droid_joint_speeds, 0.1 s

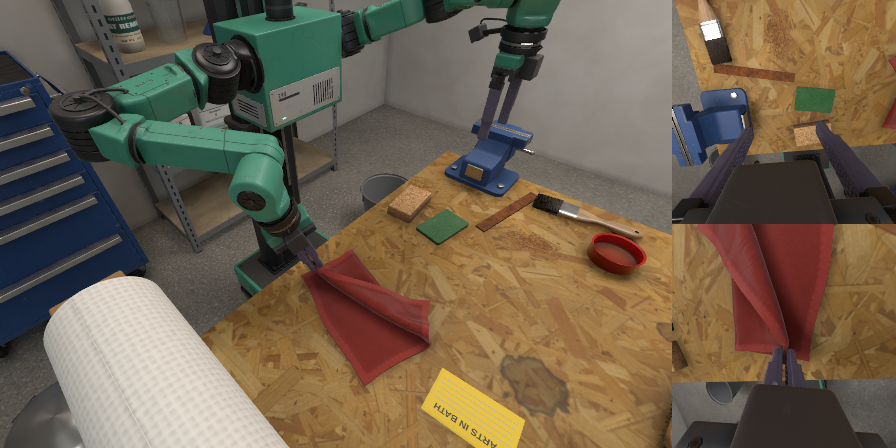R joints 59 88 -68 126 95 -67 56, 407 -264 43, 11 32 -94, -32 -88 -34, 3. L joints 114 26 -97 75 110 -99 49, 536 126 231, 0 0 -100, 0 -100 0, 80. Torso joints 653. Camera 743 -539 540, -52 52 -67, 72 69 -2

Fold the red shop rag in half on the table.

[-0.07, 0.03, -0.05, -0.07, -0.01, 0.07, -0.10, 0.97, 0.00, 0.00, 0.00, 0.00, 0.00, 0.00, 0.00, 0.00, 0.000]
